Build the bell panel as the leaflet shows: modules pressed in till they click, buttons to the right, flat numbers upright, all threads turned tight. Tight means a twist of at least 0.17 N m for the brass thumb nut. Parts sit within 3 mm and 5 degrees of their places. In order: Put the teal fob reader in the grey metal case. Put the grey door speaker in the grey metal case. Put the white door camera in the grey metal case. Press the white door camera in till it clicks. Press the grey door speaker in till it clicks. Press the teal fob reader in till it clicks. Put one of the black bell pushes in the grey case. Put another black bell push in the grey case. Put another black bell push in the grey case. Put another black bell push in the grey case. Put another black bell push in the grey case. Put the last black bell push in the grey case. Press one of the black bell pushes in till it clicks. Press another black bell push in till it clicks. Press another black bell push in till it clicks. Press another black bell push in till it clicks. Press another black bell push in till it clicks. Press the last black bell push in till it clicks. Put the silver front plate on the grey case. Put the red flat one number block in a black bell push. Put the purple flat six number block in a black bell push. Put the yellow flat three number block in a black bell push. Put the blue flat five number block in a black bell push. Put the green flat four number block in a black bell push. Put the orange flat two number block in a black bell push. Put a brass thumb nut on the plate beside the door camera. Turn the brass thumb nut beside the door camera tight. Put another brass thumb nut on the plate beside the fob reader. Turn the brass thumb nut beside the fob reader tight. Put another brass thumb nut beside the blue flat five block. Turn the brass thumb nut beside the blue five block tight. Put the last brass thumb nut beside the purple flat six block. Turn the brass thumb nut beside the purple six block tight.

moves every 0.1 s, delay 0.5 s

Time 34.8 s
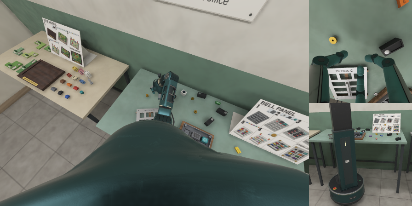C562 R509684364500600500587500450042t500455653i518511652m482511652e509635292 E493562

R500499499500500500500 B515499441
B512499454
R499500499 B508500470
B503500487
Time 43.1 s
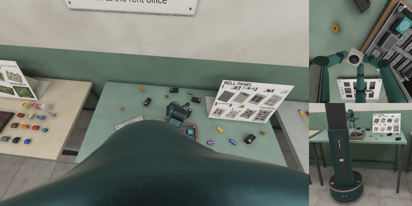C562 R529679317500600500489500401032t500456653i512507653m488507652e498648246 E493562

B485500500
hold
hold
hold
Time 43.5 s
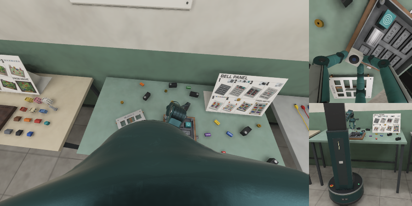C562 R528679317500600500489500401032t500456653i512507653m488507652e498648249 E493562

hold
hold
hold
hold
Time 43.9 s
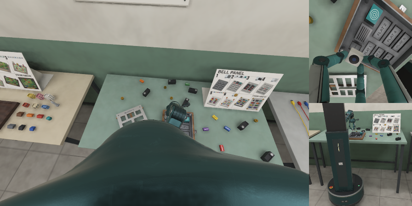C562 R529679317500600500489500401032t500456653i512507653m488507652e498648246 E493562

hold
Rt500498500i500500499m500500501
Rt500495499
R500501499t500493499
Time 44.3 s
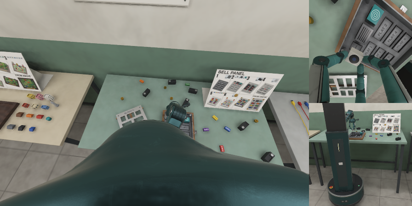C562 R528679317500600500489500401032t500456653i512507653m488507652e498648247 E493562

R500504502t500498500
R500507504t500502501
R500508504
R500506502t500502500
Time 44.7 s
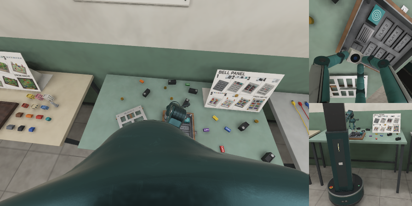C562 R529679317500600500489500401030t500457653i511506652m488507653e498648245 E493562

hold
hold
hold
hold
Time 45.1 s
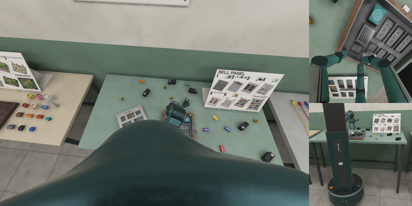C562 R529681318500600500489500401032t500454653i512507652m488507653e498648246 E493562

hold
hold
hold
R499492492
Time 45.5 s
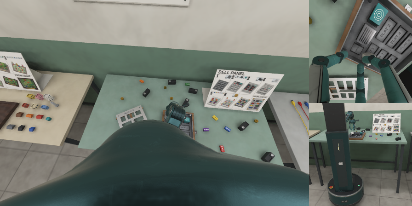C562 R528682318500600500489500401031t500456653i512507652m488507653e498648246 E493562

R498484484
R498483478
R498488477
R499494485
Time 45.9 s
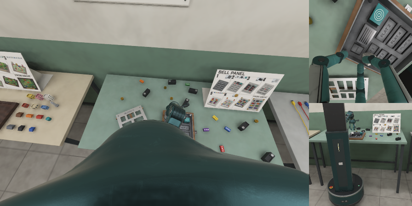C562 R529682318500600500489500401031t500456653i512507652m488507653e498648246 E493562

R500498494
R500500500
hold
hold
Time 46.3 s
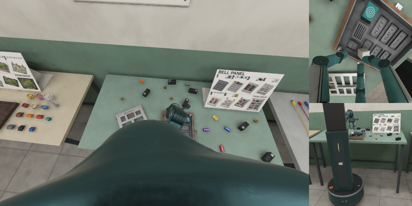C562 R528677312500600500489501401032t500456653i512507652m488507653e496648243 E493562

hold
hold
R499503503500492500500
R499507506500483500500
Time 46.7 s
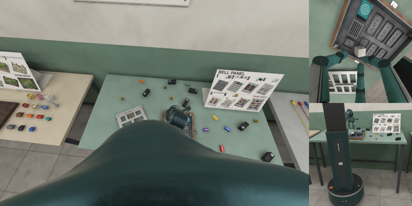C562 R528676309500600500489500401032t500456653i512507652m488507653e495648241 E493562

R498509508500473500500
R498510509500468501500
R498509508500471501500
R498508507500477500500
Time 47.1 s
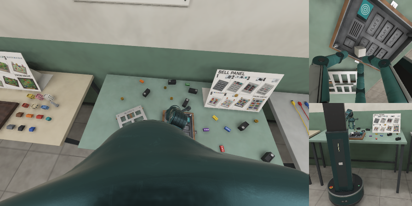C562 R528676309500600500490500401032t500456653i512507652m488507653e495648241 E493562

R499505504500487500500
hold
R500500500
hold
